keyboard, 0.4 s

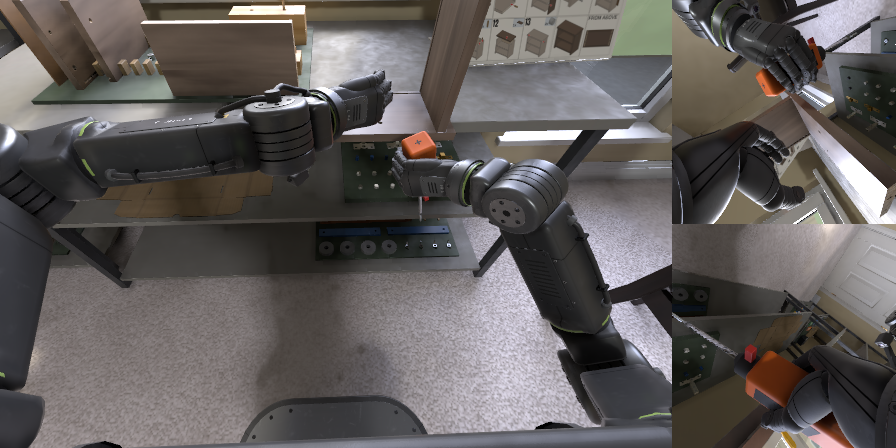R 135 331 395, -1 21 98, -93 36 -9, 25, tips 13 11 105, 17 55 106, 4 43 100, -11 41 96, -23 48 90. L 33 233 435, -3 21 98, -100 0 -3, 40, tips 13 -14 104, 18 -66 106, 3 -66 105, -10 -66 102, -23 -68 92. Base. Head -2 52. Camera 1060, 0 79 61, 100 0 0

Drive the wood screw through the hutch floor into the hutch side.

R> d5 f20 s5 i6 l14 x15
